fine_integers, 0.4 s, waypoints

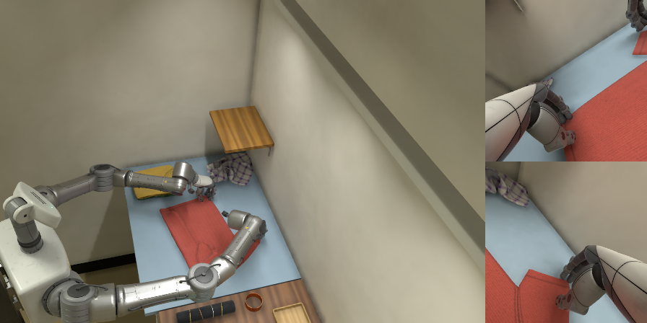R 850 -172 839, 0 0 -100, 100 7 0, 32, tips 15 27 135, 25 74 136, 7 75 135, -12 75 132. L 825 139 817, 0 0 -100, -99 17 0, 20, tips 16 -32 134, 25 -68 135, 7 -69 135, -11 -63 131. Base. Camera -38 -1057 2435, 49 55 -68, 79 -61 7
85028,-17165,83946,-21368,-22976,-13,3156,1461,2674,13455,2529,7434,13597,663,7465,13544,-1159,7484,13155,82518,13933,81697,-20252,23955,-5,2036,1552,-3186,13369,2518,-6803,13520,662,-6880,13534,-1115,-6327,13134,0,0,0

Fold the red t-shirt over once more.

85157,-17100,83184,-21380,-22981,-17,3127,1491,2666,13462,2525,7428,13598,661,7485,13551,-1163,7503,13161,82523,13922,81632,-20254,23960,2,2098,1519,-3223,13340,2526,-6841,13533,663,-6967,13550,-1117,-6320,13136,0,-2,5
